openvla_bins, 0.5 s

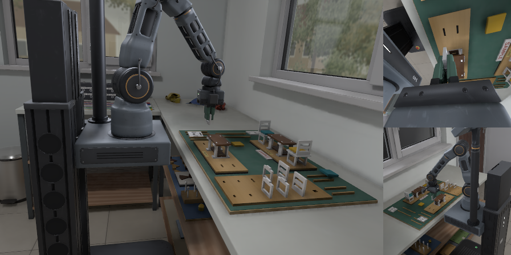R 69 -45 1062, -6 97 25, 97 0 23, 5. Base. Camera 372, 6 -96 -26

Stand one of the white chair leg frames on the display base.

119 175 154 129 128 127 0 128 128 128
